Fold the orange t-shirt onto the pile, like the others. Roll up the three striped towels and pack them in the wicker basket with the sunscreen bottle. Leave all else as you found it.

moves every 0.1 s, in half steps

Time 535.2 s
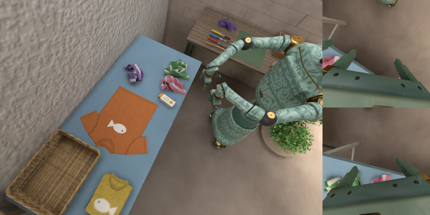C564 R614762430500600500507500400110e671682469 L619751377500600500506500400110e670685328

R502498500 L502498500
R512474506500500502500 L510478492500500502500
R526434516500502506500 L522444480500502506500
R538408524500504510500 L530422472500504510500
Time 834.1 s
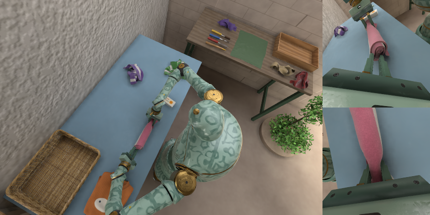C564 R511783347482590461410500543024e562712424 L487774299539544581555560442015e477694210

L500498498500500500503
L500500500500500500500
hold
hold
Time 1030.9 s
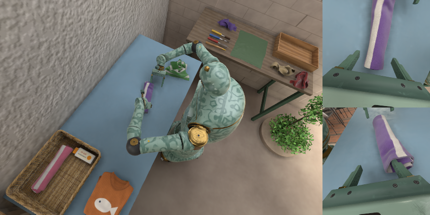C564 R520776430484559421402500520084e594714485 L498771381508591542598500481090e489701289

L508534518500496502500
L508532518500496502500
L506532512
L504534506
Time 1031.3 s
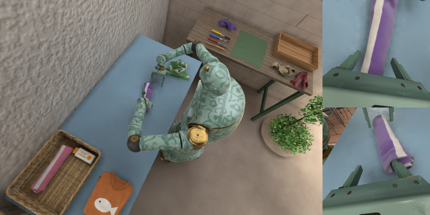C564 R520776430484559421402500520084e594714485 L499779385507591541599500483088e489706293

L502534506
L502530506500500500497
L502518504
hold
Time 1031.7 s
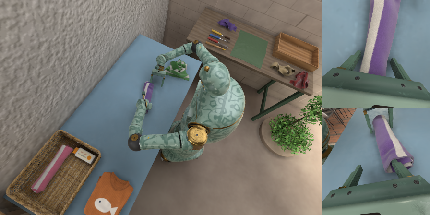C564 R520776430484559421402500520084e594714485 L499784386507591541599500483085e490710295

hold
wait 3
L500498498500500500491
hold
hold
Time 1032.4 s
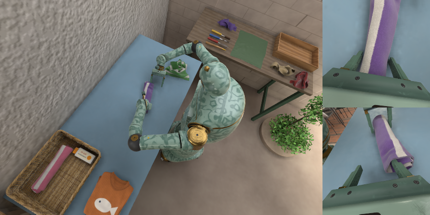C564 R520776430484559421402500520084e594714485 L499784385507591541599500483076e490710295

hold
L500500500500500500491
hold
hold
hold
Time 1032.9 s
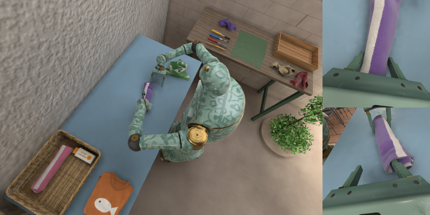C564 R520776430484559421402500520084e594714485 L499784385507591541599500483067e490710295

L502498500500500500490
hold
hold
hold
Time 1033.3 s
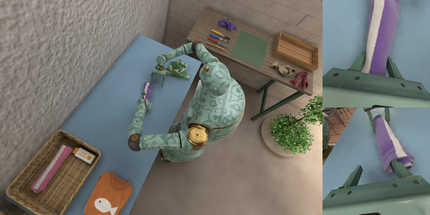C564 R520776430484559421402500520084e594714485 L499784386507591541599500483057e490710295

L500500500502500500490
L500500500502500500490
hold
hold
L500498500500500500490
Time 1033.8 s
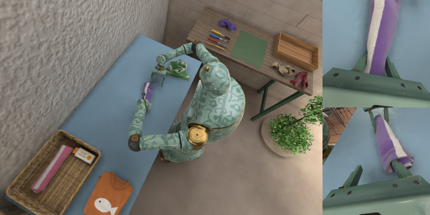C564 R520776430484559421402500520084e594714485 L499784386507590542599500483047e490710295

L500498500500500500490
hold
hold
L502500498500500500490
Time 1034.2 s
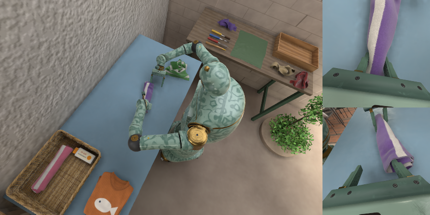C564 R520776430484559421402500520084e594714485 L499784386507590542599500483030e490710295

L502500498500500500490
hold
hold
L500500500498500500490
L500500500498500500490
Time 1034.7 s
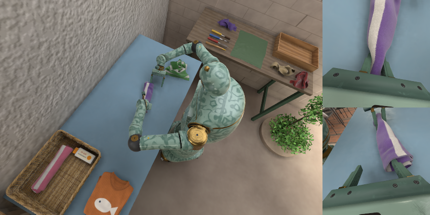C564 R520776430484559421402500520084e594714485 L499784386507591542599500483025e490710295

hold
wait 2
L500500500500498500506
hold
hold
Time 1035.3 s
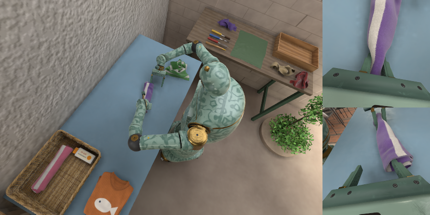C564 R520776430484559421402500520084e594714485 L499784386507591541599500484025e490710295

R502494510
R504490522502500500500
R506490526504500498500
R506490524
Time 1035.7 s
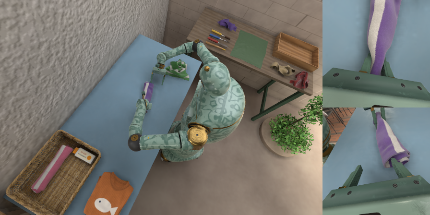C564 R521775435484560422402500520084e595712486 L499784386507591541599500484025e490710295

R504488524502500500500
R504488524504498500500
R504494514
R502498504500500500500
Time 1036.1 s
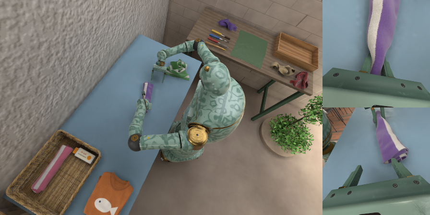C564 R521773438485562423402500519084e597711486 L499784386507591541599500484025e490710295

hold
hold
hold
R484488494512498498509e482482500
R470478488524496496517
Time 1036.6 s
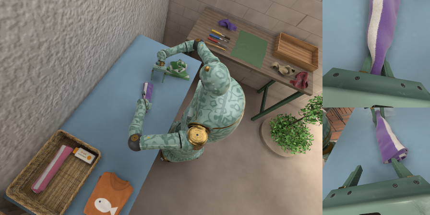C564 R520772438485564425402500519093e595709486 L499784386507591541599500484025e490710295

R466474486528496494500
R466478486526496494500
R470488480524496496500
R472500472524496498505
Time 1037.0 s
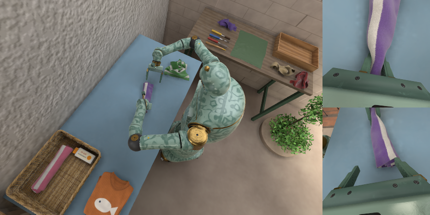C564 R512768435490578439401500516101e586704485 L499784386507591541599500484025e490710295

R472506468522496498500
R472506468522498496500
R472506470524498496500
R474506472522496498500
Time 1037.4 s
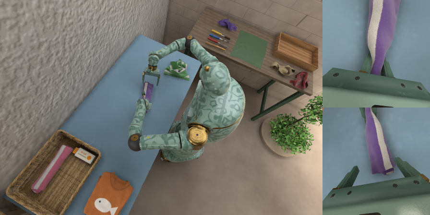C564 R506769428494588453401500514106e574701480 L499784386507591541599500484025e490710295

R484502482
R496500494504500500500
hold
hold
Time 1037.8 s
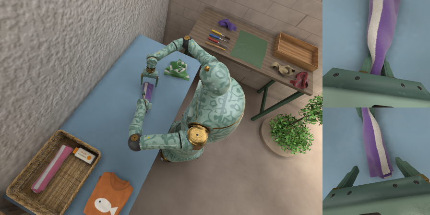C564 R504770425495591458401500513106e570700478 L499784386507591541599500484025e490710295

R498512498500498500500
R494524496500496500500
R494528496500496500500
R496528496500496500500
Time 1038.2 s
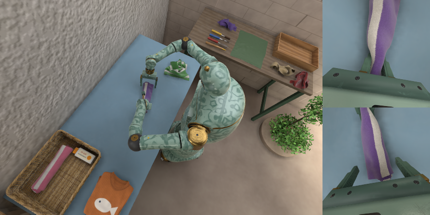C564 R503774425496591458401500510106e568702477 L499784386507591541599500484025e490710295

R498530494
R498530496500498500497
R498532496
R498528496
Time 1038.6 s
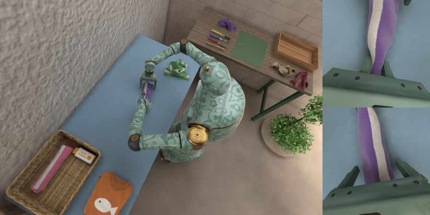C564 R502781424497591458400501509103e566706475 L499784386507591541599500484025e490710295

R500516496
R500504500
hold
hold
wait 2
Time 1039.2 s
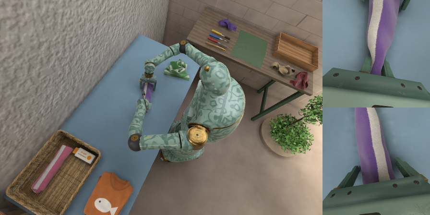C564 R502784423497591458400500509103e566708474 L499784386507591541599500484025e490710295

R502500500500502500490
hold
hold
hold
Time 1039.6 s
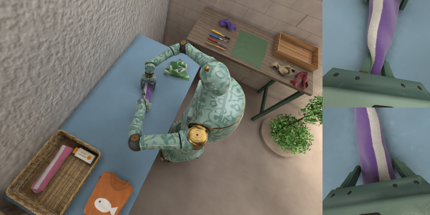C564 R502784423496591458400500510093e566708474 L499784386507591541599500484025e490710295

R500498500500500500490
hold
hold
hold
R500500498500500500490
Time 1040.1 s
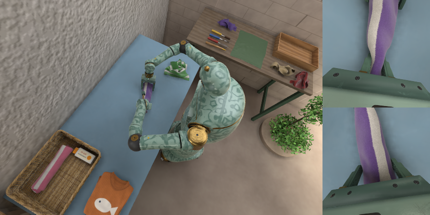C564 R502784423496591458400500510083e566708474 L499784386507591541599500484025e490710295

hold
hold
R502498500
hold
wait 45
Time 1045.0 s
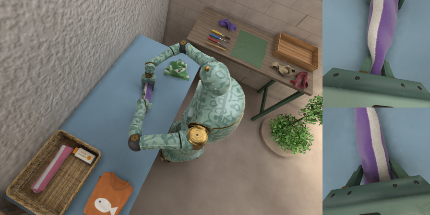C564 R502784423496591458400500510073e566708474 L499784386507591541599500484025e490710295

R500500500500500502490
hold
hold
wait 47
R500498500500500500490
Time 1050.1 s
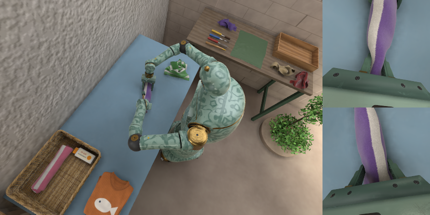C564 R502784423496591458400500510063e567708475 L499784386507591541599500484025e490710295

hold
R502500500500500500496
R502500500
R500500500500500500490
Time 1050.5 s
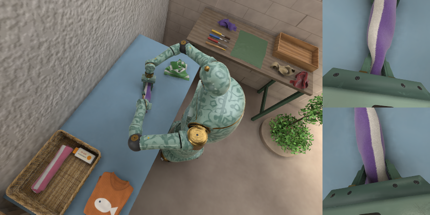C564 R502784423496591458400500510042e567708475 L499784386507591541599500484025e490710295

hold
hold
hold
R502498500500500500490
hold
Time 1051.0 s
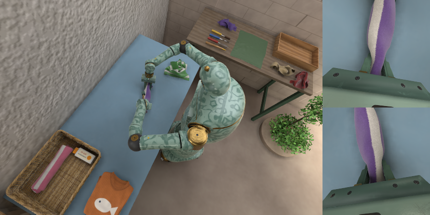C564 R502784423496591458400500509032e567708475 L499784386507591541599500484025e490710295

hold
hold
R500500498500500500490
hold
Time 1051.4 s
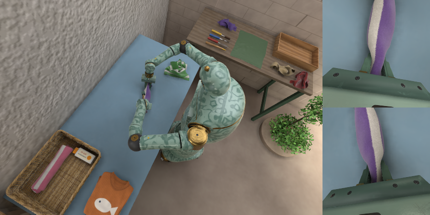C564 R502783423496590458400500510025e567708475 L499784386507591541599500484025e490710295

R500500500500500500496
hold
hold
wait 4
R500470498 L498472498500502502500
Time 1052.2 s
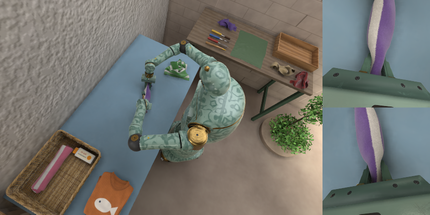C564 R502783423496590458400500509024e567708475 L499783385507591541599500483025e490710295

R500442496500504500500e502462508 L492442496
R498430494e502456508 L492430496498502500500
R498430494500504500500 L490430496496504500500
R490440492500508498500 L478440494496506500500
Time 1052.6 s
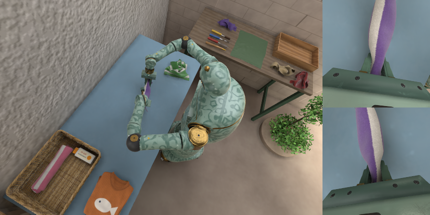C564 R502768422494591458401500513024e568700477 L496768385507591540598500481025e489701293

R482448486502512498500 L468448490496508500500
R480452482502512500500 L464452488496510500500
R480452484500512500500 L464454488496510502500
R480452484500512500500 L464452490496510502500
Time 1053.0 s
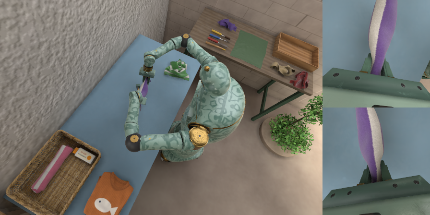C564 R498759419491591459402500521023e565694475 L489759382510592537597500474023e488694292

R480452484500514500500 L462452490496510502500
R480452484500514500500 L462452488496510502500
R480452484502512500500 L464452488496508500500
R480452484502512500500 L464452488498508500500
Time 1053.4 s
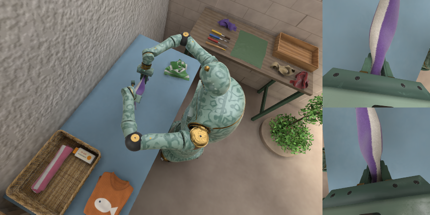C564 R492747415487591461405500532023e563689473 L480747380512594533594500467023e489687292

R480456486500512500500 L466456490498510502508
R488472490500508500500 L478472494
L494490498
hold
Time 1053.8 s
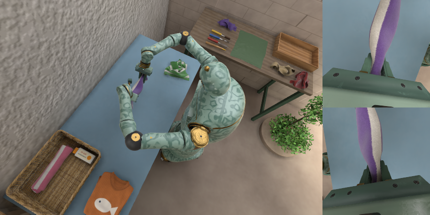C564 R490742414486591462407500536023e561686471 L476742378512594532593500463023e489684292

hold
hold
hold
hold
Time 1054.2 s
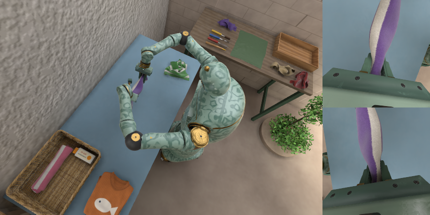C564 R490742414486591462407500536023e561686472 L476742378512594532593500463023e489684292

hold
B500501500
B500505500
B501510499
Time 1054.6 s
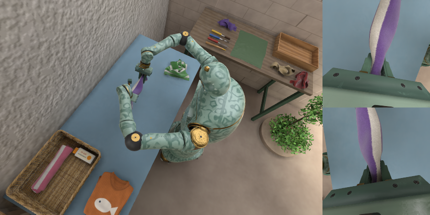C564 R490742413486591462407500536023e560686471 L476742377512594532593500463023e488684291

B501516499
B501521499
B501526499
B502532498
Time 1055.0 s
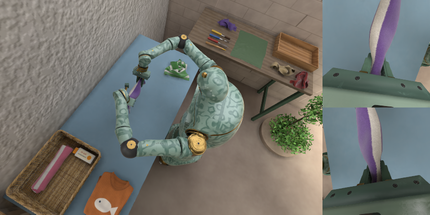C564 R486742404485591462407500536023e557686463 L471742368512594532593500463023e485684283

B502537498
B502541498
B502545497
B502549497
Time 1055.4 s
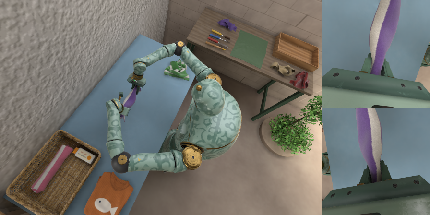C564 R478742387485591462407500537023e551686446 L464743352513594532593500462023e477684268

B503552497
B503556497
B503560497
B503562497
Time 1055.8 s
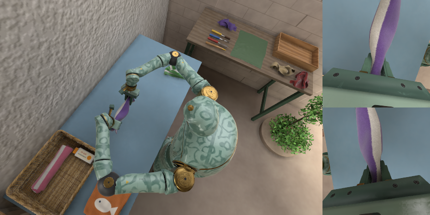C564 R468742365485591462408500538023e541686424 L453743330513594532592500461023e466684246

B503563497
B504565496
B504568496
B503568496
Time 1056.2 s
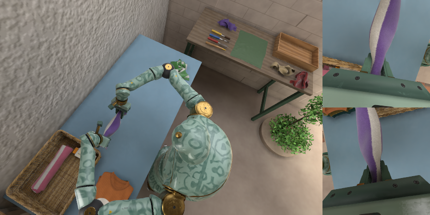C564 R456742340485591462408500539023e530686399 L441743305513594532592500460023e453684221

B503568496
B504569496
B504568496
B503567497
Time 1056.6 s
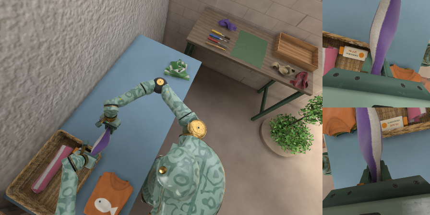C564 R444742314484591463408500540023e518686372 L428743279514594532591500459023e439684195

B503566497
B504564496
B503561497
B503559497
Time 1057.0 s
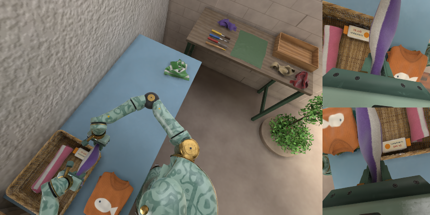C564 R432742290484591463409500541023e507686347 L415743256514594531591500458023e425684171

B503556497
B503553497
B502549497
B502545497
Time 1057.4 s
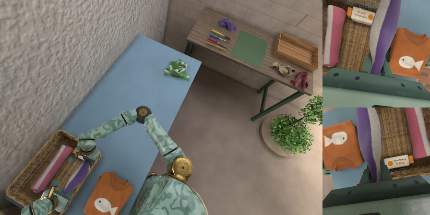C564 R422742270483591463409500542023e497686326 L405743236514594531590500457023e414684151

B502541498
B502536498
B502531498
B501527499
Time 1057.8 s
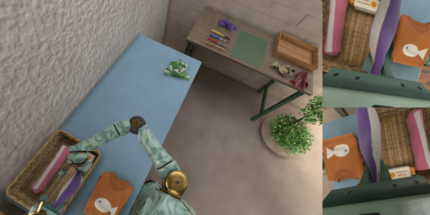C564 R416742259483591463409500542023e490686312 L399743225515594531590500457023e406684137

B501522499
B501516499
B500510500
B500505500
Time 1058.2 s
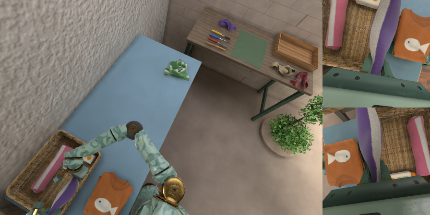C564 R412742252483591463410500543023e487686305 L396743218515594531590500457023e402684131

hold
hold
hold
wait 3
R472504516504500508500 L472504516500500510500
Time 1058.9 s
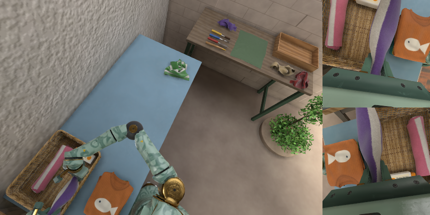C564 R412742252483591463410500543023e487686305 L396743218515594531590500457023e402684131

R444508532510502516500 L444508532502500518500
R434512538510502518500 L434512538502500522500
R434512538510502520500 L434512538504500524500
R434508536512502520500 L436510538504498524500
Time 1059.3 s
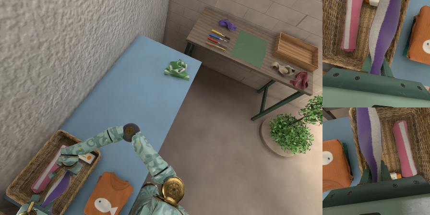C564 R399745260471591470411486543023e483688302 L382745226501595532589514457023e402685139

R436510536512502520500 L438510536502498524500
R448522528510502518500 L448520528502498522500
R462530518508500516500 L462532520502498518500
R470534514508500514500 L470536514502498516500
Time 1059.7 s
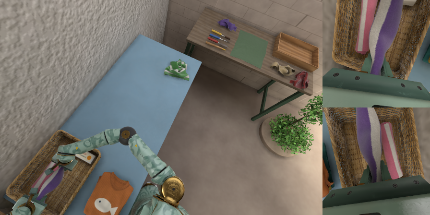C564 R387750266460589476413472542023e479692299 L370750232487593533587527458023e403688147

R472534514508502514500 L472534512502498516500
R472536514508502512500 L472536514502498518500
R474536514508500512500 L474536514502498516500
R484536508 L482536508
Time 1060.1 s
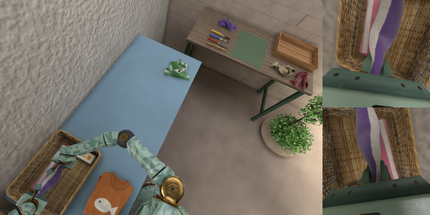C564 R381758269452586481417463541023e477698297 L364758235476591534584537460023e404693151

R494536502502500504500 L494534504500500504500
R498536500 L498536500
R500536500 L498536500
R498534502 L500536500
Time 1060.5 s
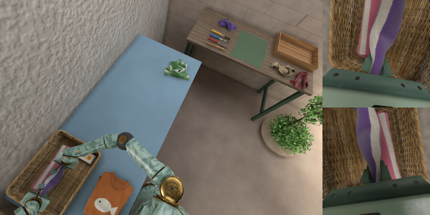C564 R380766270451585482417461540023e476703295 L363767235474591533583538460023e405698153

R500534500 L500534500
R504530498 L504530498
R508526496 L508526496
R510522494 L510522494
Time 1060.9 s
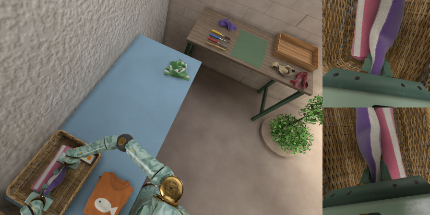C564 R380773269451585482417461540023e476707294 L364774235474591534583539460023e405702154

R512522494 L510522494
R512520496 L512520494
R510516496 L512516494
R510514494 L510514496
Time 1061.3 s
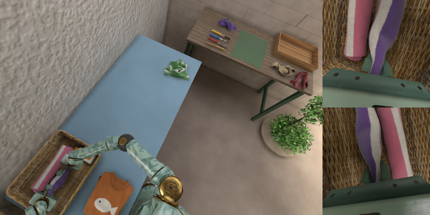C564 R382778268451585482417461540023e477709295 L366779234474591534583539460023e405704153

R510514494 L510514496
R508508496 L506508496
R504502500 L502502498
hold
